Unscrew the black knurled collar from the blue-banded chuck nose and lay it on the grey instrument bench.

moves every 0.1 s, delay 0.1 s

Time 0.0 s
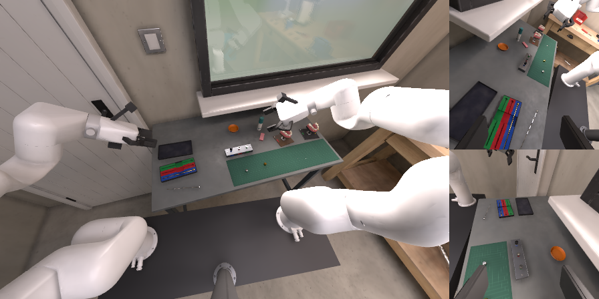C555 R543618373417555502497492600089e579551271 L430611343575562523553463424089e410558226

hold
R496502500495503500500
R490504499488508500500
R482507497478515500500
R477509496469520501500
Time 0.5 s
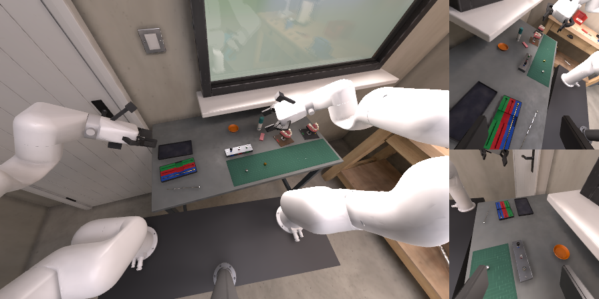C555 R539619373417555502507507599089e579551271 L430611343575562523553463424089e410558226

R473512496462525501500
R470514497458528501500
R470514496456530501500
R472515497456530500500
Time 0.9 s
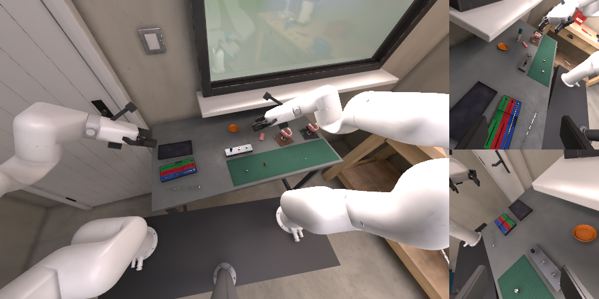C555 R528624371417555502539557573089e577550271 L430611343575562523553463424089e410558226

R474516496456531498500
R476516497457531494500
R478516496459532490500
R480516498461533486491
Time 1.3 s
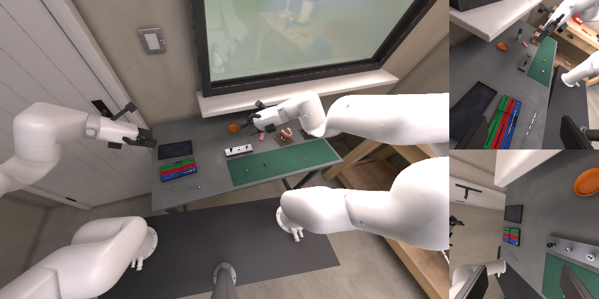C555 R518631370423564502564577499089e575550271 L430611343575562523553463424089e410558226

R482517497463535484500
R484516498465537483483
R486517498468539482500
R487516499470541482487
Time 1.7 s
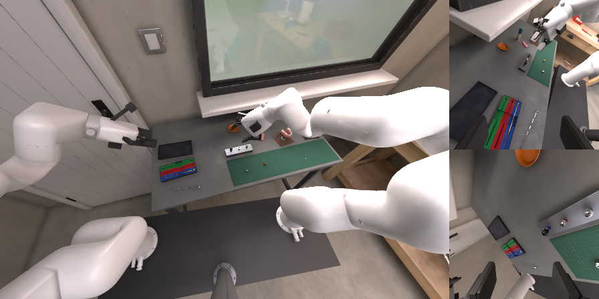C555 R512637369438579502564551443070e571550272 L430611343575562523553463424089e410558226

R488518498472543482500
R490517498475544482488
R492517499478545482500
R493518499481547481488
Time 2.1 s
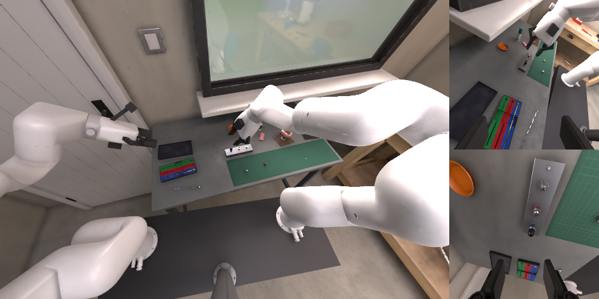C555 R508644369460592501524512404051e566550275 L430611343575562523553463424089e410558226

R495518499484548481500
R496517499488548482500
R498516500491546483500
R499516499494542485500
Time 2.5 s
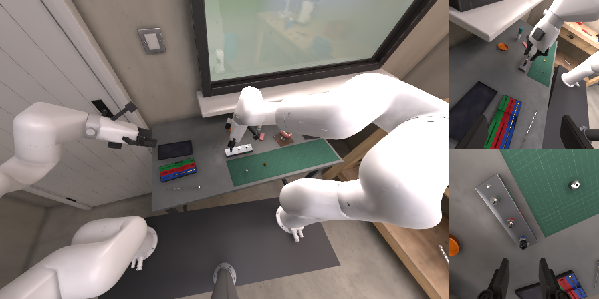C555 R507651368485599501462495408040e563549282 L430611343575562523553463424089e410558226

R499513500496535487500
R500509500498527490500
R500505501500517494500
R501503499500508497500
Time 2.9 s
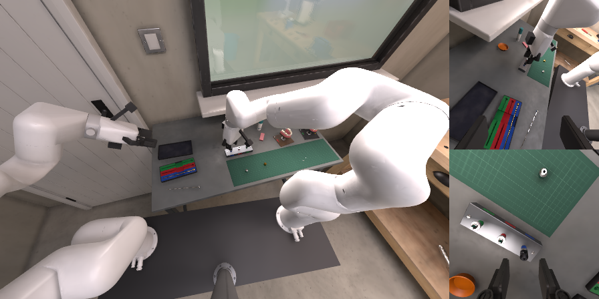C555 R507655368499600500429499429040e563549289 L430611343575562523553463424089e410558226

hold
hold
hold
R500503500500500500496
R499506500500500500493
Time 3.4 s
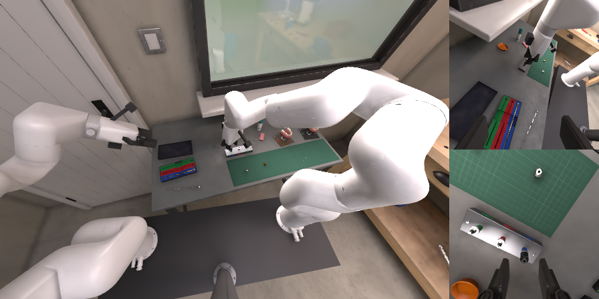C555 R506656368500600500428500431038e563549290 L430611343575562523553463424089e410558226

R499510500
R499510500500501500496
R500511500
R500509500501500500497
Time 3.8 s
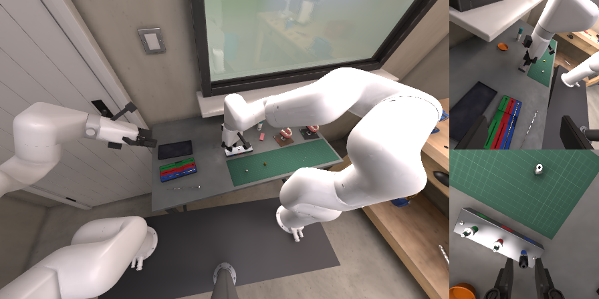C555 R506659368500600500427500431029e563549294 L430611343575562523553463424089e410558226

R500507500500500500500
R500505500
R500503501
hold
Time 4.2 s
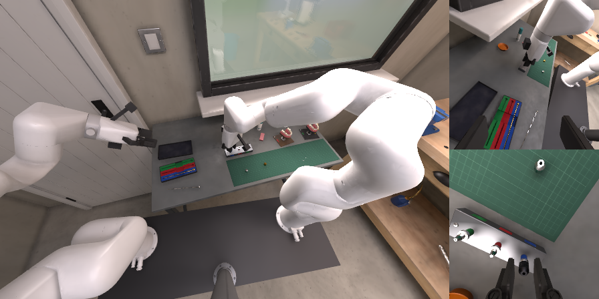C555 R506661368500600500427500431026e564550296 L430611343575562523553463424089e410558226

hold
R500500500500500500474
hold
hold
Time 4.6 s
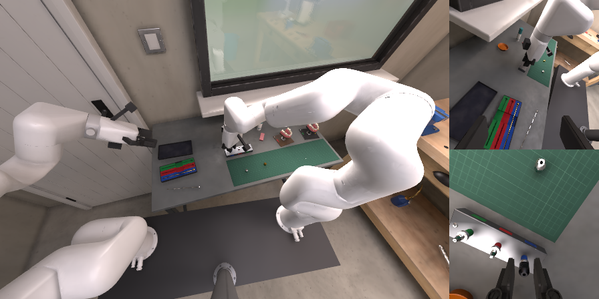C555 R506662368500600500427500431013e564550296 L430611343575562523553463424089e410558226

hold
hold
hold
Re495500495
hold
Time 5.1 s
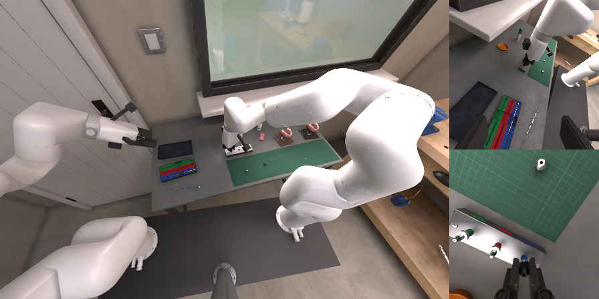C555 R506662368500600500427500431013e564550295 L430611343575562523553463424089e410558226

R500499500e485501487
Re475503479
Re464506471
Re458511466
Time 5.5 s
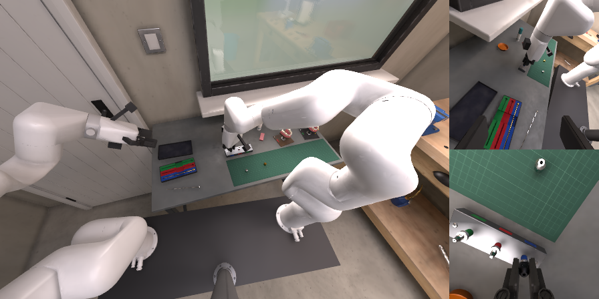C555 R506662368499600500427499431013e555551289 L430611343575562523553463424089e410558226

R500500500501500499500e454516464
Re453522464
Re452528465
Re452534467
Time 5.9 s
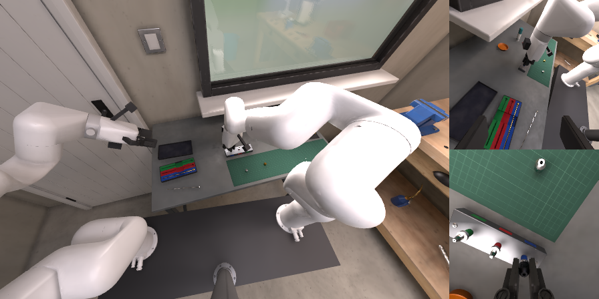C555 R506662368499600500427499431013e538558276 L430611343575562523553463424089e410558226

Re453540469
Re454546472
Re456552476
R500500500501499499500e461554481
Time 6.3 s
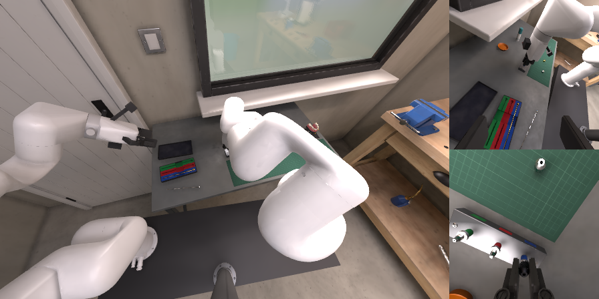C555 R506662368499600500427499431013e520575266 L430611343575562523553463424089e410558226

R500500500501482499500e480529490
R500500500500460499500e500500499
R500500500500446499500e511483504
R500500500500442500500e514479505
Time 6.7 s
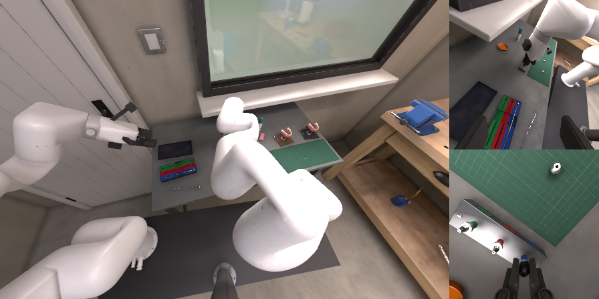C555 R506662368500600500454500411013e517580264 L430611343575562523553463424089e410558226

R501499500500441500500e516478506
R501499500500441500500e517478508
R501499500500442500500e518478509
R501499500500441500500e519478511
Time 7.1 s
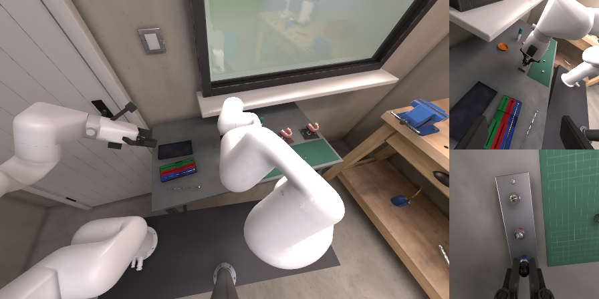C555 R506662368500600500531500405013e523571267 L430611343575562523553463424089e410558226

R501499501500441500500e520478512
R500499501499442500500e521479514
R500499501499442500500e522480515
R500499501500441500500e524480516
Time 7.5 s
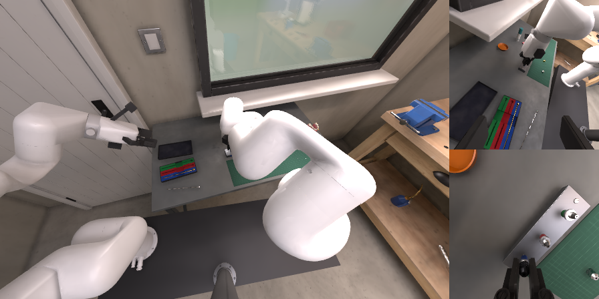C555 R506662368501600500590499457013e531563272 L430611343575562523553463424089e410558226

R500499501500441501500e526481516
R500499501500441501500
R500499501500442500500
R500499501500442500500
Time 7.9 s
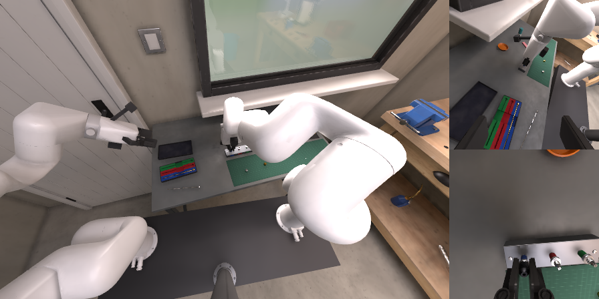C555 R506662368500600500593499536013e542556278 L430611343575562523553463424089e410558226

R499499501499441500500
R499499501499442500500e528489522
R499499501499442501500e527491521
R499499501500441501500e526493520
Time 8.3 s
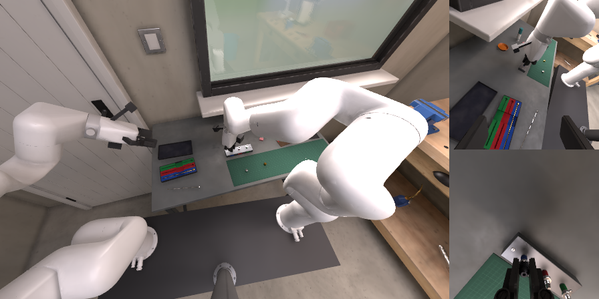C555 R506661368501600500530500595013e553551287 L430611343575562523553463424089e410558226

R499499501500441501500e525495519
R499499500500442500500e519497515
R499499500499441500500e514498511
R499499500499442500500e508499507
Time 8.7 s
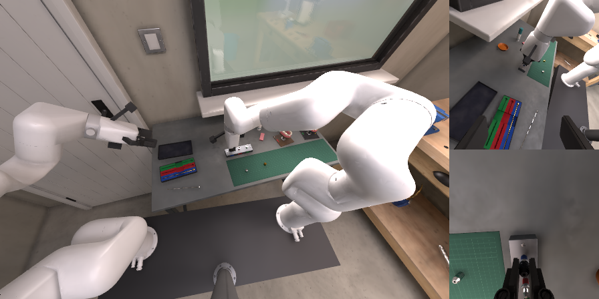C555 R506661368501600501462500592013e560550292 L430611343575562523553463424089e410558226

R499499500499441500500
R499499500500441500500
R499499500500441500500
R499499500500441500500
